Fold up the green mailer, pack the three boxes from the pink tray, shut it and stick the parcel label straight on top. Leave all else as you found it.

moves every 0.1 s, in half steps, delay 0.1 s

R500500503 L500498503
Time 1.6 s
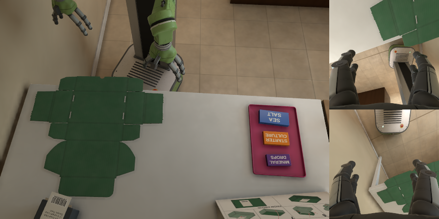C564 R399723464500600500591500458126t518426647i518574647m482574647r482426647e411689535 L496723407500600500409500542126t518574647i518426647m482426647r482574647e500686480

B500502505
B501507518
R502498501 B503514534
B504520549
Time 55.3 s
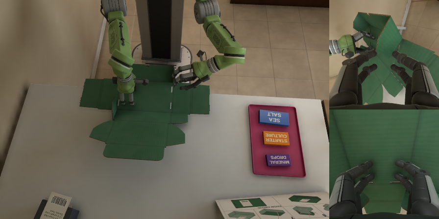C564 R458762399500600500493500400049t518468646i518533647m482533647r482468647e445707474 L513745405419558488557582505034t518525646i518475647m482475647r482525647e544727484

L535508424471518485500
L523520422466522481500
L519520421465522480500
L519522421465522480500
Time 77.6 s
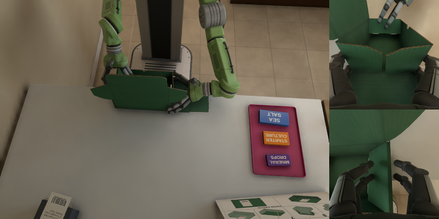C564 R448750403500582442400505507045t518469647i518530647m482531646r482467647e438713514 L501760401404528505506501600126t518585638i518412638m482416640r482584640e546714468

R466530521494500495500r500504500
hold
Rr500505499
Rr500505499
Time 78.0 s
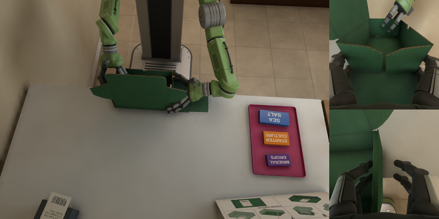C564 R442755406501579438401507507045t518469647i518530647m482531646r482467647e437715522 L501760401404528506506501600126t518585638i518412639m482416640r482584640e546714467

Rr500505499
Rr500505500
Rt500504500i500497500m500497500r500502500
R502500501500498500500t500506500i500494500m500495500r500501500
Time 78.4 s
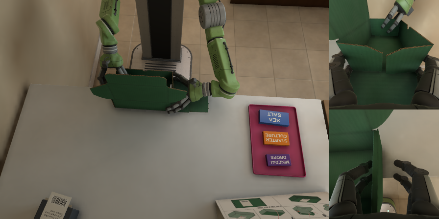C564 R442756406501579438401507507045t518469647i518530647m482531646r482469647e437715522 L501760401404528506506501600126t518585638i518413639m482416640r482584640e546714467

R504502501501496498500t500506500r500499500
R506502502501494498500t500500499i500494500m500495500
R506502502i500494500m500495500
R507502501500496497500i500494500m500495500e500508497 Le500496497
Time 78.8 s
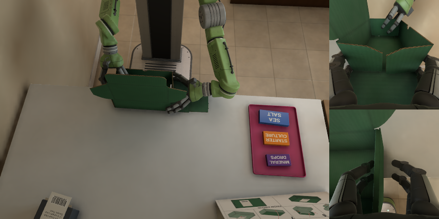C564 R443756406503579439400508505036t518473647i518525647m482526646r482468647e437715521 L501760401404528506506501600126t518585638i518413639m482416640r482584640e546714467

R509500502500494497500i500494500m500495500
R509500502501494498500i500494500m500495500
R506502502501496498500i500494500m500495500r500501500
R503500503i500494500m500495500
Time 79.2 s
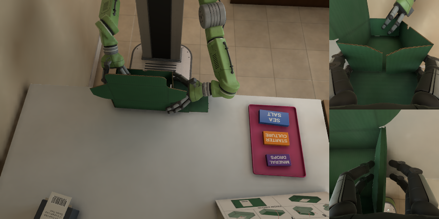C564 R445756406507579439400509501030t518472646i518518647m482520646r482466647e437716521 L501760401404528506506501600126t518585638i518413639m482416640r482584640e546714467

Ri500494499m500495500
Ri500497499m500495500
Ri500499499m500495500
Rm500495500
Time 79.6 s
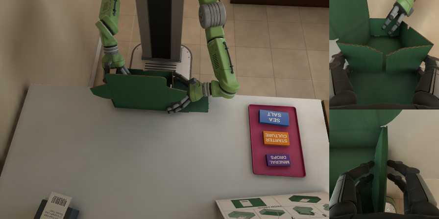C564 R445756406507579440400510501026t518472646i518514647m482514646r482466647e437716521 L501760401404528506506501600126t518585638i518413639m482416640r482584640e546714467

Ri500498499m500499499
Rt500509498i500485494m500487494r500516497
Rt500519494i500473486m500475486r500529491
Rt500524491i500466480m500467480r500538485
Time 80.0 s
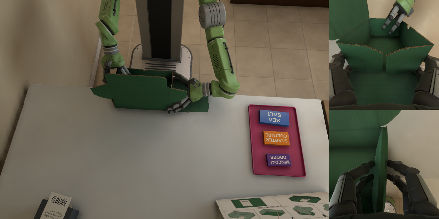C564 R445756407507579440400510501018t518476645i518510645m482510645r482471646e437716521 L501760401404528506506501600126t518585638i518413639m482416640r482585640e546714467

Ri500472483m500473483r500527489
Rt500517494i500473484m500473485r500520492 Li500504502
Rm500474485 Li500503502m500510505r500487506
Li500501500m500503501r500496502
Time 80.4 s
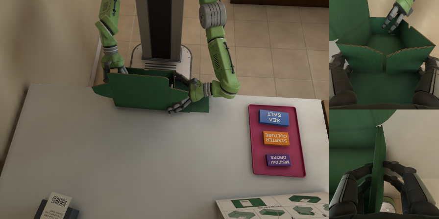C564 R445756407507579440400509501003t518484644i518503643m482503643r482483643e437716521 L502760401404528506507500600126t518586638i518413639m482417640r482585639e546714467

Rt500517492i500473483r500521491 Lt500501500i500499500m500499500r500501500
Lt500502499i500499499m500499499r500501499
Lt500503498i500498499m500499499r500501499
Lt500503497i500498498m500498498r500501498
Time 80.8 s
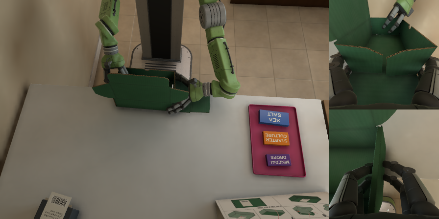C564 R445757407507579440400509501003t518483644i518502643m482502643r482483644e437716521 L502760400404528506506500600126t518587637i518410637m482414639r482588638e546714467

Lt500507495i500494495m500492496r500508495
Lt500510493i500487491m500486492r500513492
Li500488491m500488493r500511494
Li500494496
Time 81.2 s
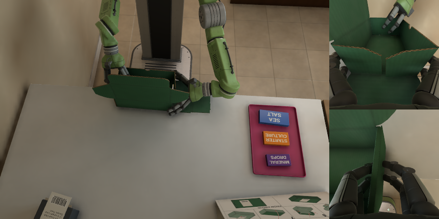C564 R445756406507579440400510500003t518483644i518502643m482502643r482482644e437716521 L501760401404528506506500600126t518596631i518401631m482404633r482597632e546714467

Li500501500
Li500501501
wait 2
L504498501
Rt501519491m500476485 L527496500500502497500
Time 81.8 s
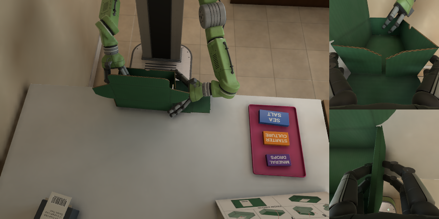C564 R445756406507579440400510501003t518483644i518502643m482502643r482482644e437716521 L501760401404528506506500600126t518598629i518399630m482400630r482600630e546714467

L552492498500504494500
L562484499499504489500
L561478503496500486500
L555468511495496488500
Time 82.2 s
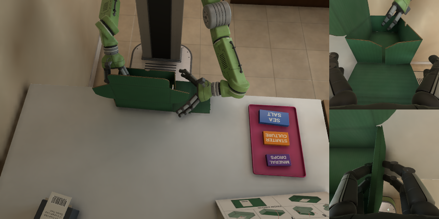C564 R445757406507579440400510500003t519483644i518502643m482502643r482482644e437716521 L512758400406533507508500600126t518598629i518399630m482400630r482600630e550711464

L548458518494494489500
L545454521492492491500e507498541
L541458520492492491500e505502537
L525474511
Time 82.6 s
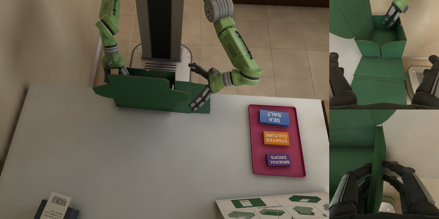C564 R445756407507579440400510500003t519483644i518502643m482502643r482482644e437716521 L523750403409541500502505600126t518598629i518399630m482400630r482600630e552709472

R500500500 L507490504
hold
L499500502500500500500
hold
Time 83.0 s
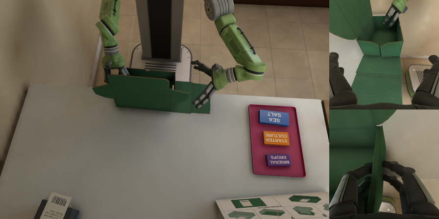C564 R445757406507579440400510501003t519483644i518502643m482502643r482482644e437716521 L526748403409542499501506600126t518598629i518399630m482400630r482600630e553709475

hold
hold
L499498502
Re500488500 L499492504495502493500t501494506i500505503m500506504r500495503e496488505
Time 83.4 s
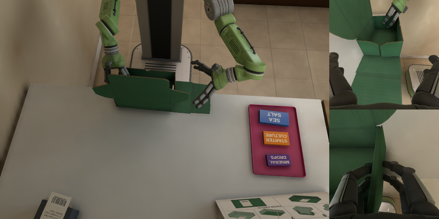C564 R445756406507579440400510500003t519483644i518502643m482502643r482482644e437716521 L526748404409542498501506600126t518598629i518399630m482400630r482600630e553709475

L496478510485506484500t501488510i500511507m500512508r500489507e487490518
L495468514479508476500t500488510i500512507m500513508r500488507
L494466519477508475500t500487509i500511507m500511507r500489507
L494464519477508475500t500489508i500509506m500509506r500491506
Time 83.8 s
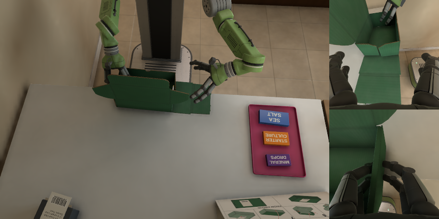C564 R445757406507579440400510501003t519483644i518502643m482501643r482482644e437714521 L526744405416554496507517598126t519587639i518410636m482411638r482590637e550708479

Rt500520490i500474484 L494466516477510475500t500489507i500512508m500511507r500488508
L489470512477512475500t500491505i500512508m500512507r500487508
L484474510479514476500t500491502i500513506m500513505r500487506
L476480509480518477500t500493501i500514503m500512503r500487503
